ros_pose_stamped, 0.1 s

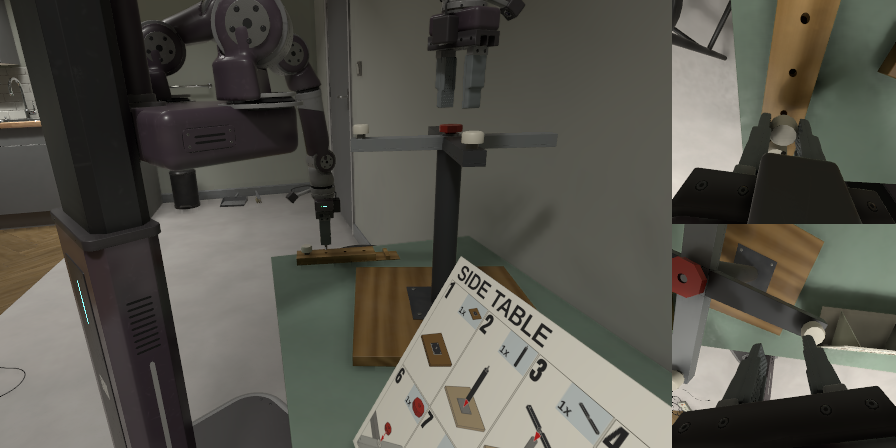R 285 -396 450, -1 1 -100, -21 -98 0, 43. L 416 85 67, 1 -1 -100, -62 -78 0, 31. Base. Camera -306 -755 478, 64 70 -32, 73 -68 -4
right_pose: {position: {x: 0.2848, y: -0.3957, z: 0.4503}, orientation: {x: -0.994, y: 0.105, z: 0.007, w: 0.003}}
right_gripper: {position: 0.0426}
left_pose: {position: {x: 0.4156, y: 0.0847, z: 0.0670}, orientation: {x: 0.944, y: -0.330, z: 0.006, w: 0.001}}
left_gripper: {position: 0.0307}
base: {forward: 0.0000, left: 0.0000, turn_left: 0.000}

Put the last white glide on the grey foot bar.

right_pose: {position: {x: 0.2971, y: -0.3548, z: 0.4443}, orientation: {x: -0.995, y: -0.100, z: 0.004, w: 0.004}}
left_pose: {position: {x: 0.4225, y: 0.0899, z: 0.1203}, orientation: {x: 0.944, y: -0.330, z: 0.005, w: 0.002}}
left_gripper: {position: 0.0259}
base: {forward: 0.0000, left: -0.0003, turn_left: 0.000}
